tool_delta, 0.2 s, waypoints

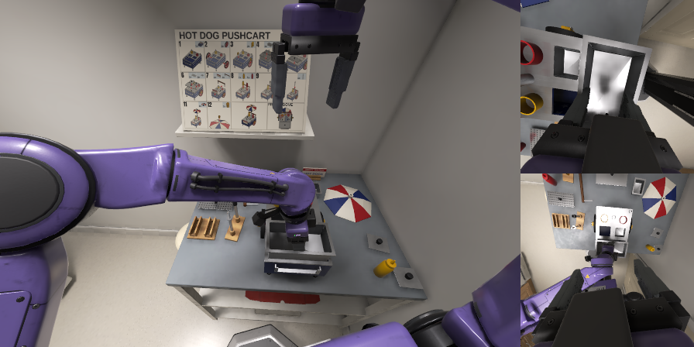R 81 116 310, 0 100 0, 98 0 21, 94. L 107 469 235, 20 98 -1, -6 0 -100, 61. Base. Head -12 43. Camera 655, 0 68 73, 100 0 0

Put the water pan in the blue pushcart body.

R500499500 L499500503500501500509 B500500500 E498500
